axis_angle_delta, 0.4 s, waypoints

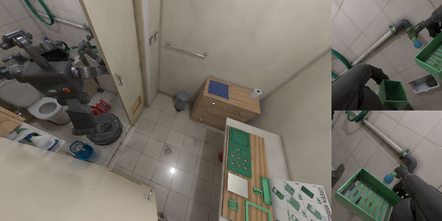R 593 -98 1150, 46 6 -89, 88 14 46, 96, tips 16 6 125, 26 143 97, 3 90 125, -13 89 121, -28 89 109. L 560 109 1176, 47 -7 -88, -86 19 -48, 42, tips 13 -17 124, 24 -74 125, 7 -75 125, -10 -43 56, -22 -41 51. Base. Camera -884 -704 1964, 51 -18 -84, -19 -98 9

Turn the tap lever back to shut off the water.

right position: 0.0 0.0 0.0; gripper: 8.1; thumb: -0.3 2.1 -0.1; index: 0.0 0.1 -0.1; middle: 0.1 -1.2 -0.1; ring: 0.1 -0.9 0.0; little: 0.0 0.1 0.0
left position: -0.7 1.4 3.5; rotation: -0.13 0.52 0.84 2.4; gripper: 2.7; thumb: 0.4 -3.7 -1.2; index: -0.2 1.8 -0.5; middle: -0.1 1.8 -0.7; ring: 0.0 0.0 0.0; little: 0.0 0.0 0.0
base: 0.0 0.0 0.0
